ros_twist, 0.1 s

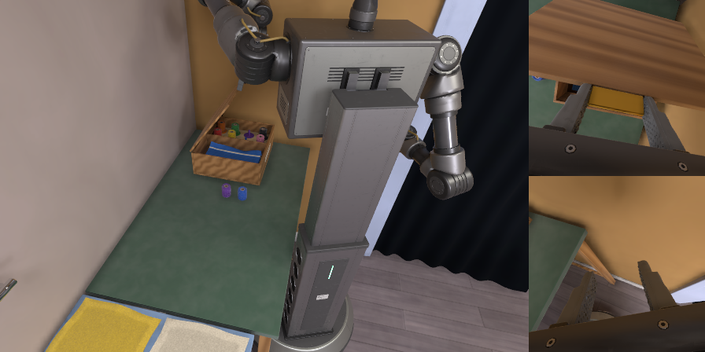R 340 -249 188, 68 13 -72, 20 -98 2, 50. L 470 246 389, 8 21 -98, 94 -35 0, 60. Base. Camera -757 387 969, 74 -16 -65, -16 -99 6

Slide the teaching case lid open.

right_twist: {linear: {x: 0.000, y: 0.000, z: 0.000}, angular: {x: 0.00, y: 0.00, z: 0.00}}
right_gripper: {position: 0.050}
left_twist: {linear: {x: 0.051, y: 0.136, z: 0.076}, angular: {x: 0.00, y: 0.00, z: 0.00}}
left_gripper: {position: 0.055}
cmd_vel: {linear: {x: 0.000, y: 0.000}, angular: {z: 0.00}}
